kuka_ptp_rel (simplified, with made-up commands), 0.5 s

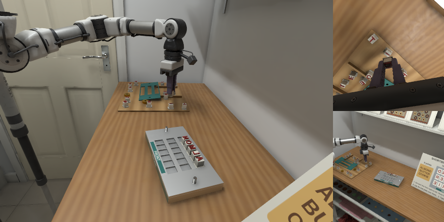R joints -46 102 88 95 79 91 -6, 773 -18 92, 0 0 -100, -68 -73 -1, 17. Torso joints 628. Base. Camera 571 -640 329, 26 85 -45, 96 -26 5

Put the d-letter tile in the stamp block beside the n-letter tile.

PTP_REL {A1 15.50, A2 -1.24, A3 -0.32, A4 -1.59, A5 1.38, A6 0.67, A7 12.82}
GRIP(0.0)
